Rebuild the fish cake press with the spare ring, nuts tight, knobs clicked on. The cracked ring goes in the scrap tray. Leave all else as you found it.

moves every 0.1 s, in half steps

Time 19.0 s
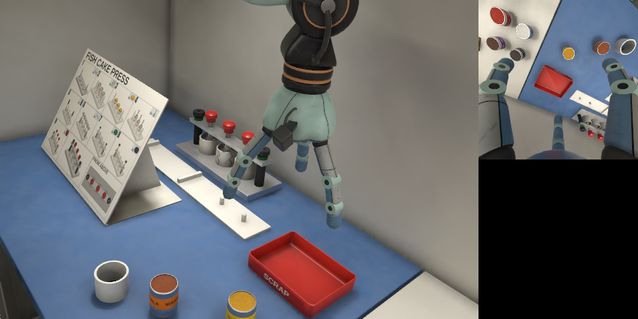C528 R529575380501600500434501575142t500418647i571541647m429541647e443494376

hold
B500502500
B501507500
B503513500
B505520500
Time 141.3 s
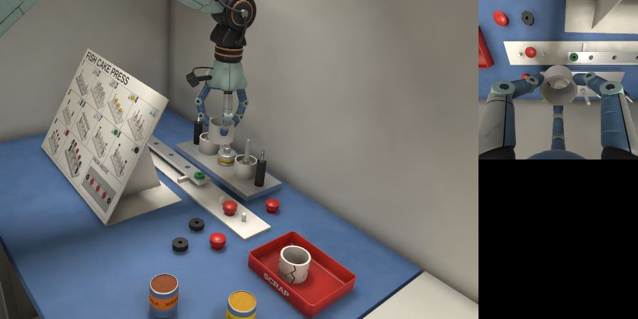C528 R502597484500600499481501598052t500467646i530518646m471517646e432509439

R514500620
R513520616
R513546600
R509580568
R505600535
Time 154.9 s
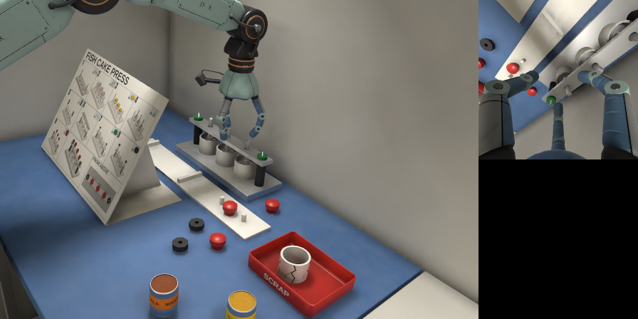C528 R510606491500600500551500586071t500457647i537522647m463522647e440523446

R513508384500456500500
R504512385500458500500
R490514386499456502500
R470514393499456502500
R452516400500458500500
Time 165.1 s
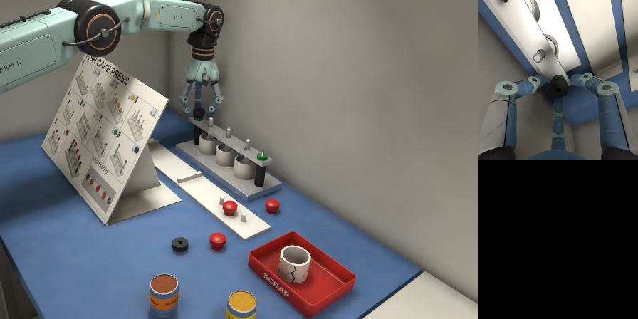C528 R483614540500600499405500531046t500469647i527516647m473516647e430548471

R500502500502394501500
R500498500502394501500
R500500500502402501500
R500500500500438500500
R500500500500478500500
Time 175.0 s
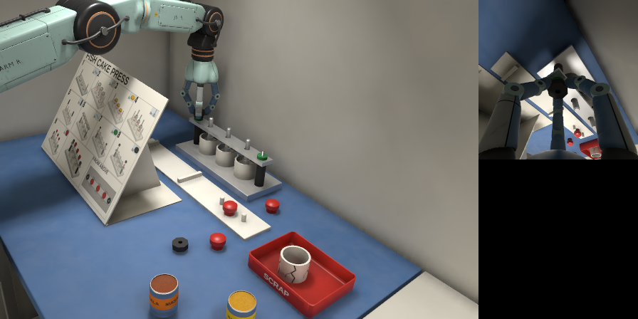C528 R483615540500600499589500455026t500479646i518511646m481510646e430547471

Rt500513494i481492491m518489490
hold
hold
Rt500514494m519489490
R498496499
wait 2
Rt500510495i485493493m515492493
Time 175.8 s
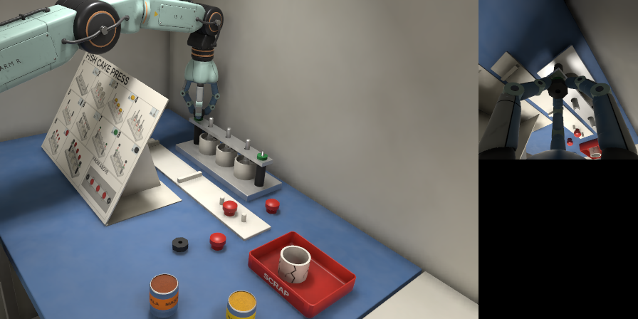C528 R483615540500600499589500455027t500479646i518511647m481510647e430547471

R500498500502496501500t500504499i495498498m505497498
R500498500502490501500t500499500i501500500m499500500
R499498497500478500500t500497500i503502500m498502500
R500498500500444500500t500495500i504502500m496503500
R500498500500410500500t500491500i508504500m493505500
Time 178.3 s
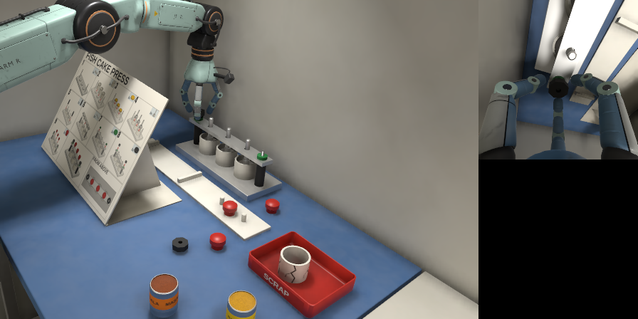C528 R483614540500600500415500448046t500469647i527516647m473515647e430547471

hold
hold
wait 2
R500502500
hold
R500502500
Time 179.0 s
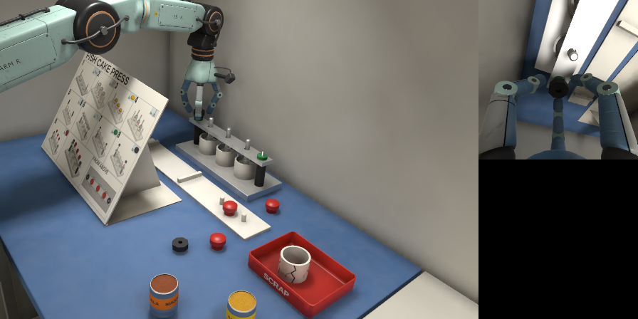C528 R483614540500600500416500446046t500469647i527516647m473515647e430547471

hold
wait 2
Rt500512500i489494500m511494500
R500500500500504500500
R500500500500512500500t500504499i497498499m503498499
R500500500500524500500t500506497i492495496m508495496
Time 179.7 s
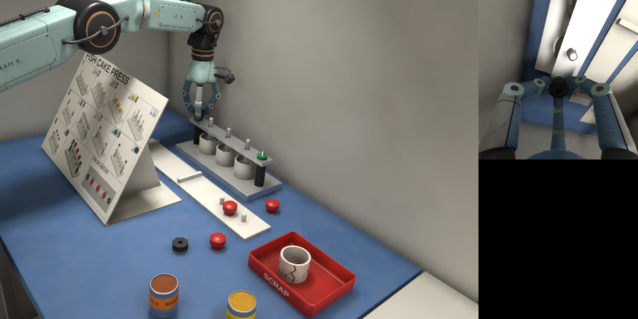C528 R483614540500600500413500450030t500477647i520512647m480512647e430547471

R500500500500556500500t500513494i484490491m516490491
R500500500500588500500t500518492i478488488m522487488
R500498500498604499500t500514494i481491490m518489490
R500498500498606499500t500515493i478491489m519488489
R500498500499608497500t500517492i476490487m521486487
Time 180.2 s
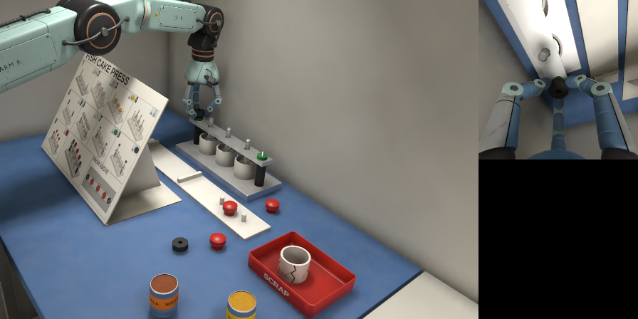C528 R483615540500600499401500516027t500479646i520510646m482511646e430547471

R500498500501608498500t500518491i475489486m522485486
R499498502500608500500
R499498502500606500500
R499498502498606499500
R500498500498608499500
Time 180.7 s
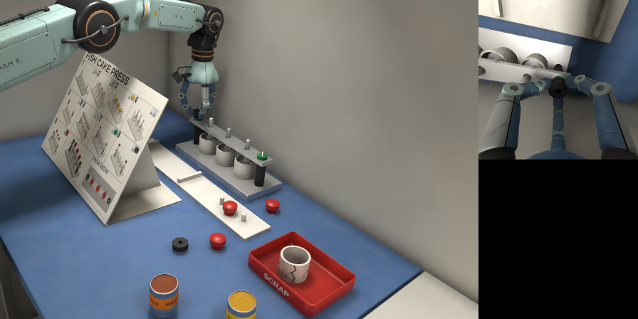C528 R483615540500600500473500596026t500479646i519509646m482510646e430547471

R500498500500606500500i475491486
R500498500500606500500
R499498502498606499500
R499498502498606499500
R500498500499608497500
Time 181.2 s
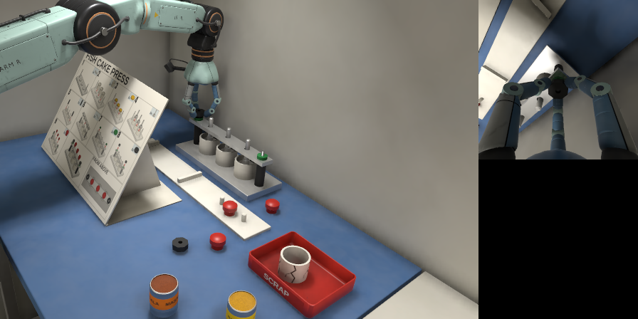C528 R483615540500600499568501574026t500479646i518510645m482510646e430547471

R500498500501606498500
R500498500500608500500
R502498501500606500500
R500498500498608499500
R500498500498600499500
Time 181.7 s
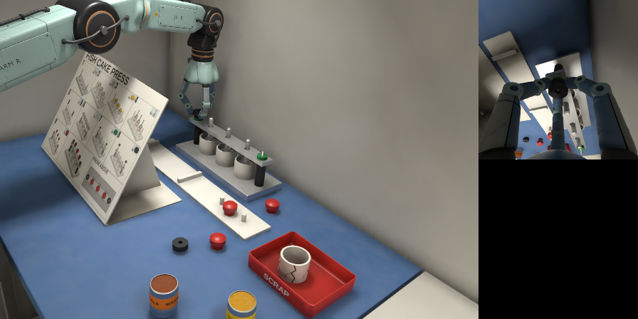C528 R483615540500600500600500490026t500479646i518510645m481510646e430547471

R500498500500560500500
R500498500500520500500i476491487m524486485
hold
hold
hold
hold
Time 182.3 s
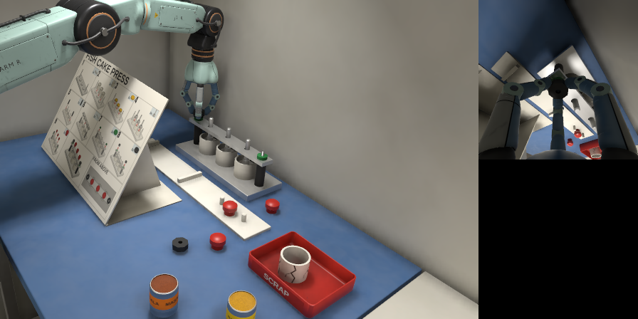C528 R483615540500600500589500455026t500479646i518510645m481510646e430548471

hold
R501496498
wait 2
R500496500t500509496i487495494m513492493
R500496500500498500500t500501500i499500500m501500500
R500496500500490500500t500498500i502501500m498501500
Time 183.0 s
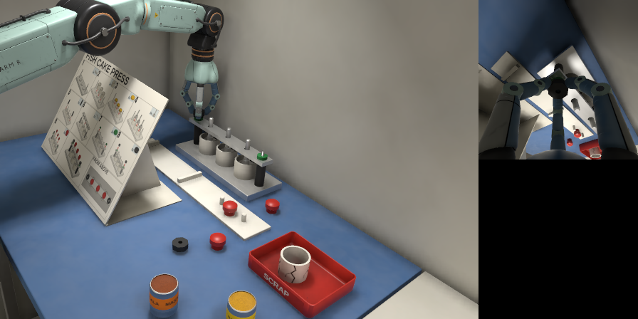C528 R483615540500600500590500456028t500478646i518511646m480510646e430548471

R500498500500476500500t500496500i504502500m497502500
R500498500502444501500t500493500i507504500m494504500
R500500500502410501500t500492500m493505500
R501500498500396500500t500495500m496504500
R498502499500394500500t500498500m498502500
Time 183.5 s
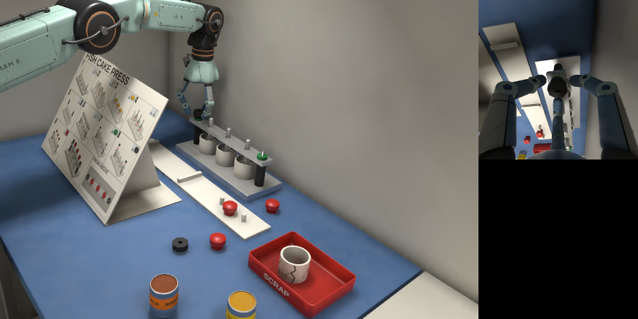C528 R483614540500600500599500516045t500469646i525515646m473515646e430547471

R498500499501392503500i501501500
R500500500501394503500
R500500500500394500500
R500500500500392500500
R500500500502394501500
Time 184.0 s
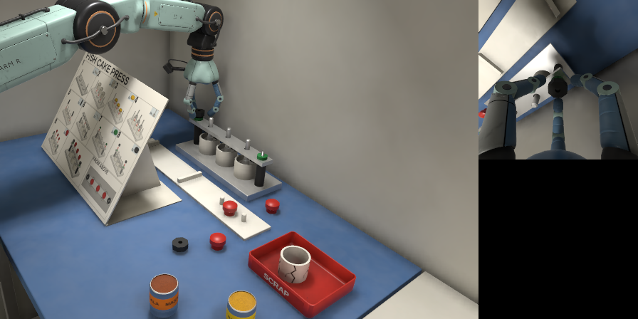C528 R483614540500600500547500589046t500469646i526516646m473516646e430547471

R500502500502394501500
R500500500500394500500
R500498500500396500500
R500500500499394502500
R500500500501392503500
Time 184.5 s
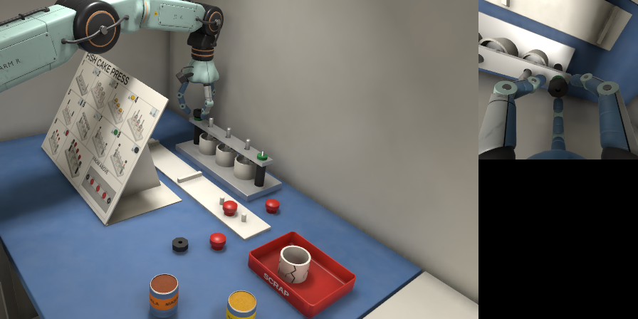C528 R483614540500600500441500581046t500469646i526516646m473516646e430547471

R500500500502392501500
R500498500502392501500
R500500500500392500500
R500502500500392500500
R500500500502396501500
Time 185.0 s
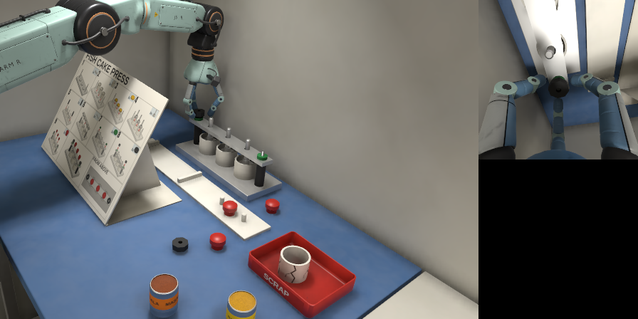C528 R483614540500600499400500491046t500469646i526516646m473516646e430547471

R500500500502402501500
R500500500500438500500
R500500500500478500500
hold
hold
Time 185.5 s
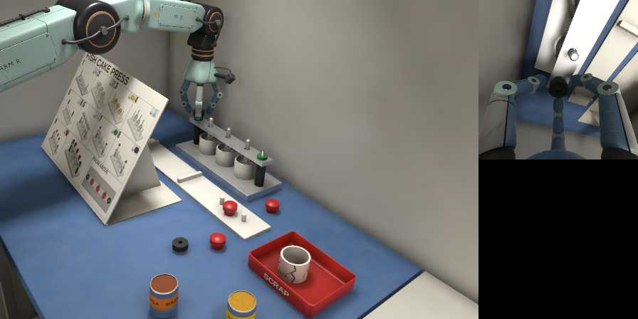C528 R483614540500600500416500446046t500469646i526516646m473516646e430547471

hold
hold
hold
R500502500
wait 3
Rt500511500i491494500m510494500
R500500500500504500500
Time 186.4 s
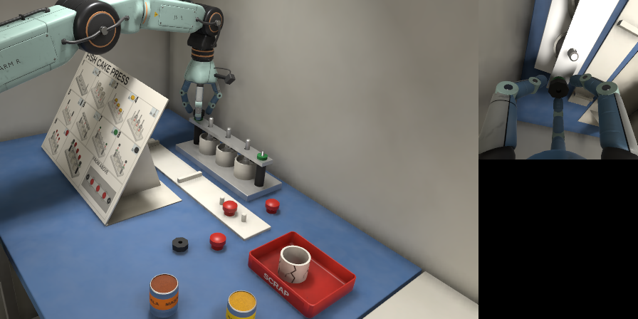C528 R483615540500600500415500447037t500474646i523514646m477514647e430547471

R500500500500512500500t500511500i491494500m510494500
R500500500500524500500t500504498i494496497m507496497
R500500500500556500500t500511494i485492492m514492492
R500500500498588499500t500518490i476487485m522486485
R500498500498604499500t500519491m522486486
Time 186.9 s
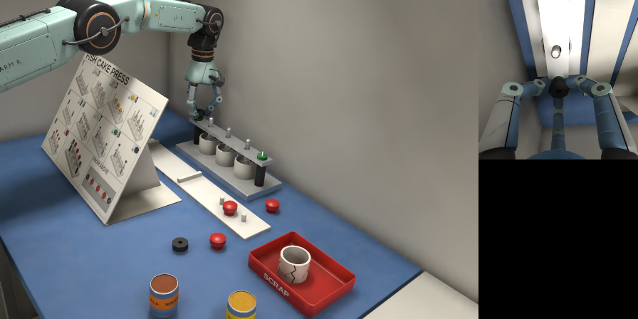C528 R483615540500600499400500496026t500479646i519510646m482510645e430548471

R500498500498606499500
R500498500501608498500t500518491i476488486m521488487
R498498499501606498500
R498498499498608499500
R500498500498608499500
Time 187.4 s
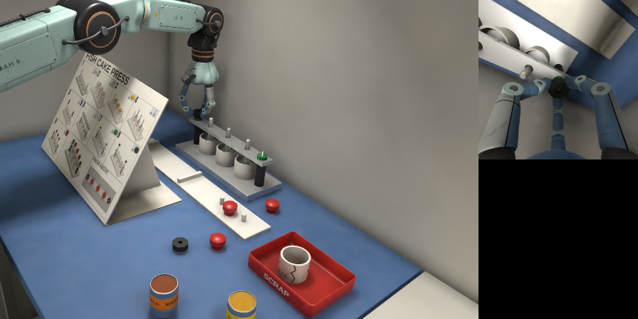C528 R483615540500600499445501584026t500479646i519510646m482510645e430547471

R498498499500606500500
R498498499500606500500
R499498502498606499500
R499498502498606499500
R497498501501608498500
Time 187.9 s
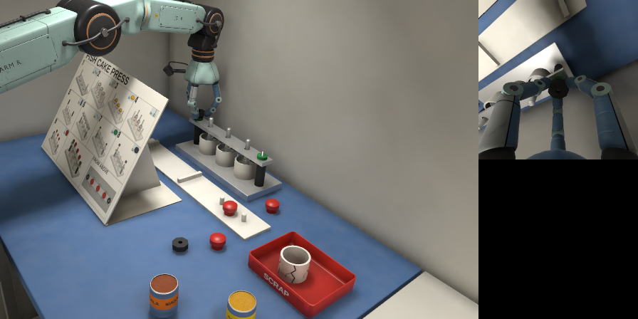C528 R483615540500600499542501591026t500479646i519510645m482509645e430548471

R499498502501608498500
R499498502500608500500
R499498502500608500500i478487486m522489487
R499498502498606499500
R499498502498606499500
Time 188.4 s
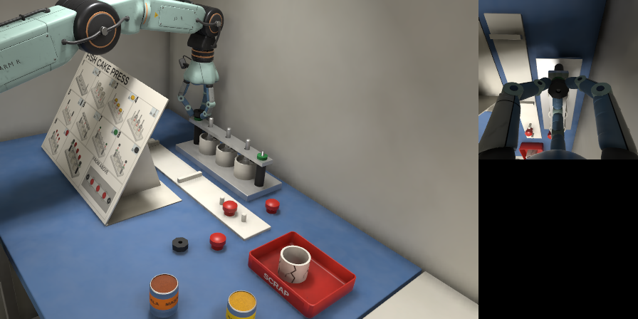C528 R483615540500600499599500511026t500479646i518510645m482509645e430547471

R499498502499606497500
R499498502501600498500
R501498503500564500500
R501496503500524500500
hold
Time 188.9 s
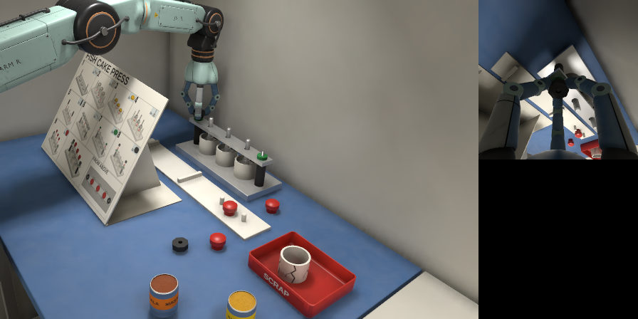C528 R483615540500600500589500454026t500479646i518510645m481510646e430547471

hold
R500500500500500500500
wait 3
R500500500
Ri478486487m523489487
hold
hold
Rt500517492i479487488m522490488
R500498500500498500500t500508496i490493495m511495495
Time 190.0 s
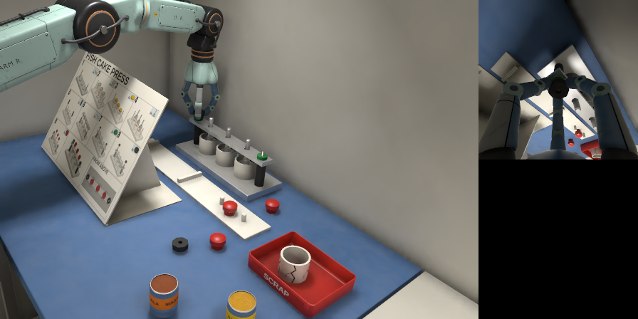C528 R483615540500600500589500454026t500479645i519510645m482510646e430547471

R500496500500494500500t500499500i500500501m500500501
R500498500500488500500t500498500i502501500m498501500
R500498500500476500500t500496500i503502500m497502500
R500500500502444501500t500493500i506503499m494505499
R500500500502412501500t500493501i507504500m493506500
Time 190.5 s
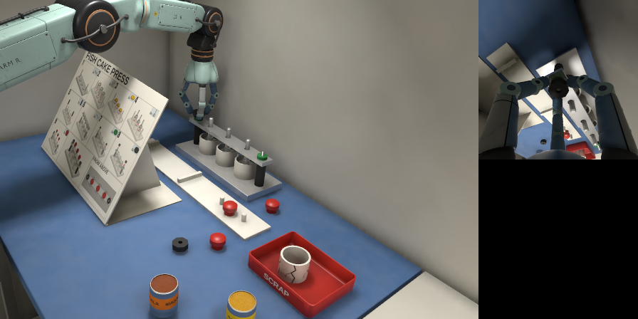C528 R483615540500600500597500477035t500474646i522513646m478512646e430546471

R500500500500398500500i505503501
R500498500500392500500m497502501
R500500500499392502500
R500500500501394503500
R500502500502394501500
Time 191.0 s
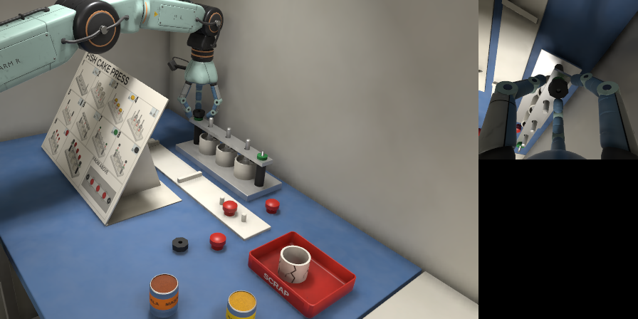C528 R483615540500600500572500569046t500469647i527516647m472516647e430547471

R500500500500390500500
R500500500500392500500m501500500
R500500500502392501500
R500500500501392503500
R500498500500394500500
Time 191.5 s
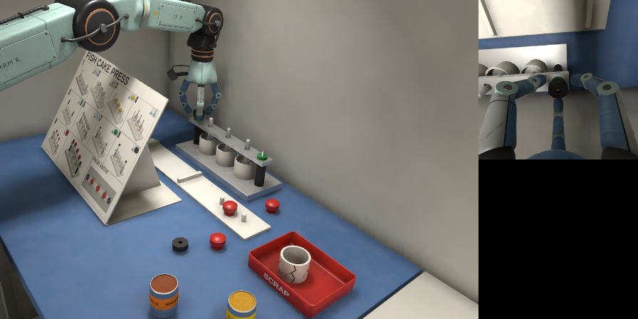C528 R483615540500600500477500597046t500469647i527516647m473516647e430546471

R500500500500392500500
R500500500500392500500
R500502500502394501500
R500500500502394501500
R500498500500392500500
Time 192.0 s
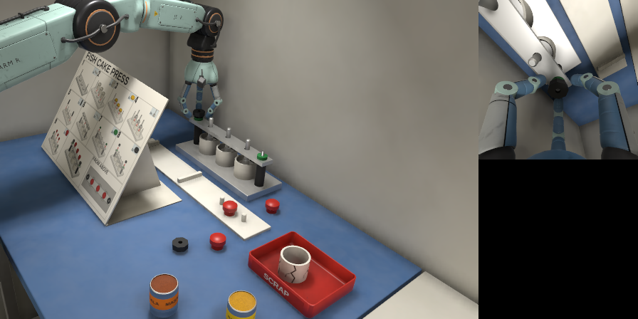C528 R483615540500600500409500541046t500469647i527516647m473516647e430546471

R500500500500392500500
R500500500502394501500
R500500500502400501500
R500500500500436500500
hold
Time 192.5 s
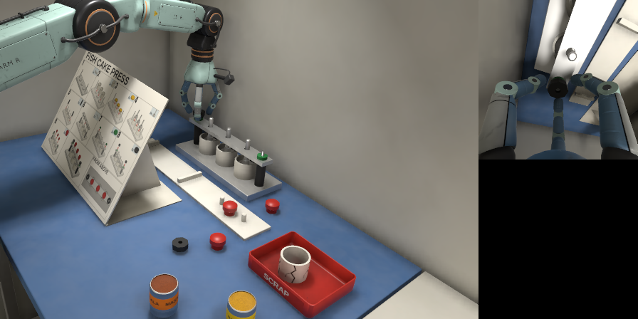C528 R483615540500600500414500449046t500469647i527516647m473516647e430546471

hold
hold
Rt500512500i490494500m510494500
R500500500500504500500
R500500500500510500500t500512500i489494500m511493500
R500500500500522500500t500507497i491494496m509494496
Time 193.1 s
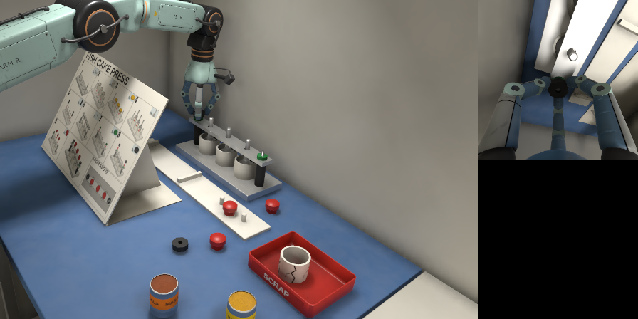C528 R483615540500600500414500449029t500478648i520511647m481512648e430546471

R500500500500550500500t500518490i478487486m522486486
R500500500498578499500t500527483i468482475m532480475
R500498500498590499500t500525485i470484478m528482478
R501498498500592500500t500528483i467481474m531479474
R501498498500592500500t500529482i465481472m532478473
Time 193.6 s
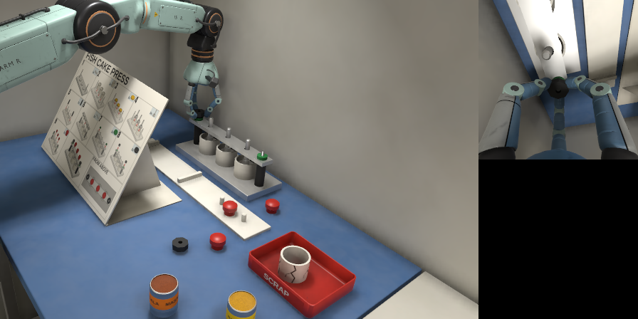C528 R483615540500600500400500506025t500479646i518510646m484512646e430547471

R501496498498592499500i465480472
R499496497498592499500m532477473
R499496497500590500500
R499496497500584500500
R499496497498578499500t500529482i464482472m530474473
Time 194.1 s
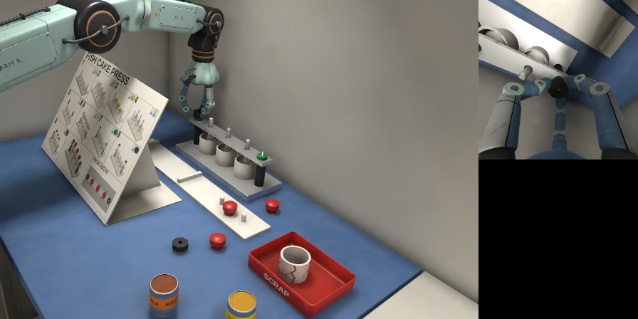C528 R483615540500600500444500583025t500480646i520508646m486514645e430547471

R496496498498574499500
R496496498500568500500i461484471m527472473
R496496498500552500500
R494496498500536500500i460486471m525470474
R494496498500528500500
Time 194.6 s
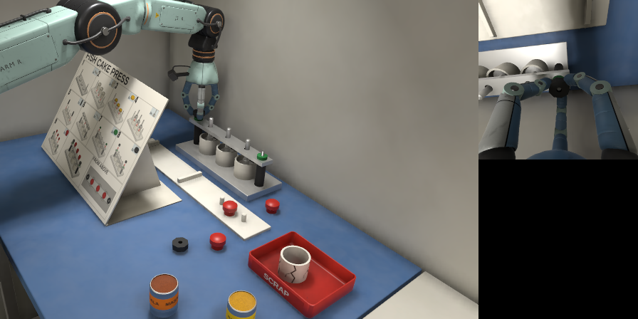C528 R484615540500600500494500600026t500480646i522506646m487515645e431547471

R494496500500526500500i458488471m524469474
R494496500500526500500
R494496500500526500500t501529482i457490471m523468474
R497498501500492500500t501528482m524473475
R497498501500482500500
